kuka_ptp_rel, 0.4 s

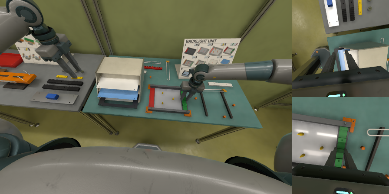R joints 89 45 -116 114 -101 66 71, 526 -239 23, 0 0 -100, 0 -100 0, 30. L joints 76 71 -58 120 95 -108 -41, 477 419 267, 0 0 -100, 100 0 0, 40. Torso joints 775. Base. Head 6 57. Camera 124 8 636, 54 5 -84, 10 -100 0

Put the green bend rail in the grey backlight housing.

R: PTP_REL {A1 0.17, A2 -0.05, A3 0.04, A4 0.03, A5 0.23, A6 0.26, A7 -0.01}
R: GRIP(44.9)
